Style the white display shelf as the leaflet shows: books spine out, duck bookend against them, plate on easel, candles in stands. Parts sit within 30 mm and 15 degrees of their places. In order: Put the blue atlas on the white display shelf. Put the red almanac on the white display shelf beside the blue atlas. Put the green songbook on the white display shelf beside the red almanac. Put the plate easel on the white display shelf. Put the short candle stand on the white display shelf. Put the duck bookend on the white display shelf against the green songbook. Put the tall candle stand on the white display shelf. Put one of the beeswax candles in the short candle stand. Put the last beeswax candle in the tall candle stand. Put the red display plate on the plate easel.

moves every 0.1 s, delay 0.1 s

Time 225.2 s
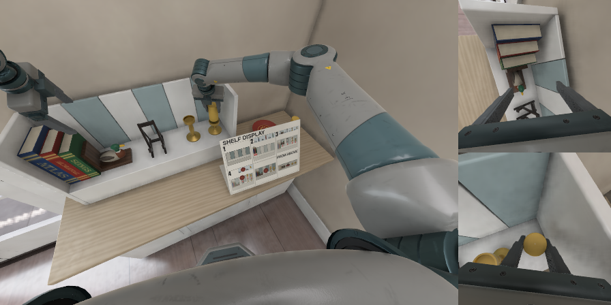C553 R481625415505591542599500487049e553546351 L360588360478590537472457586112e339561265

R501505498
R502505499
R502505499
R502505499
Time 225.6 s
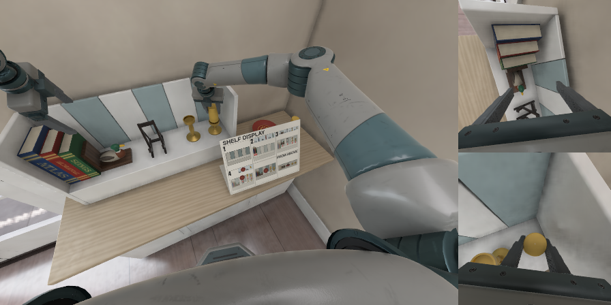C553 R481627415506590543599499487049e553547351 L360588360478590537472457586112e339561265

R501505499
R501505499
R501504498
R501503498
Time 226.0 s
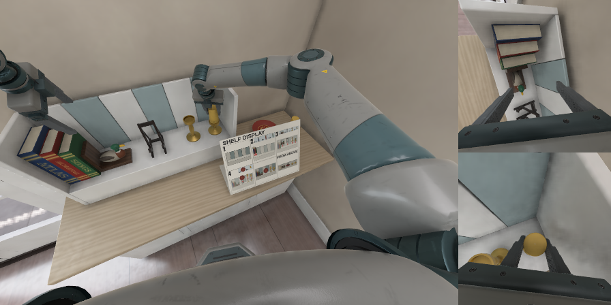C553 R481629415506590543599499487049e553548351 L360588360478590537472457586112e339561265

hold
hold
hold
R501501499500500500523
hold
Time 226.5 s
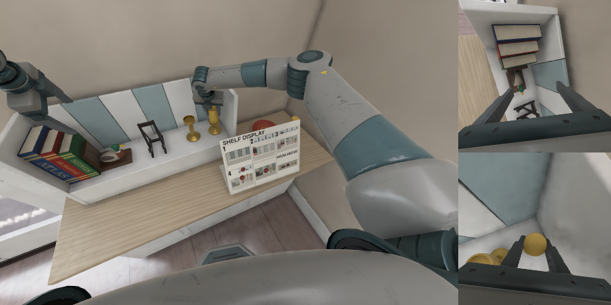C553 R481630415506590543599500487049e553549351 L360588360478590537472457586112e339561265

hold
hold
R502498499
R501494497
R501489495
